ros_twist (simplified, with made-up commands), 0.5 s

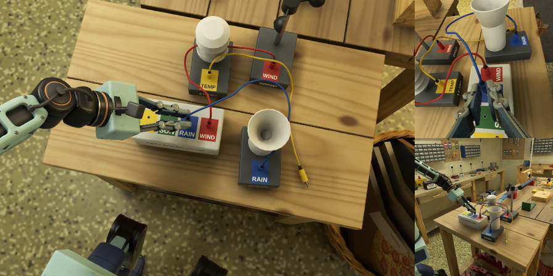R 440 76 108, 40 -61 -68, -83 -55 0, 12. Base. Camera 255 -83 1025, 19 10 -98, 46 -89 0

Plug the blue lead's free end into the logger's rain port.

twist: {linear: {x: -0.004, y: -0.002, z: -0.030}, angular: {x: 0.00, y: 0.00, z: 0.00}}
gripper: {position: 0.000}
cmd_vel: {linear: {x: 0.000, y: 0.000}, angular: {z: 0.000}}
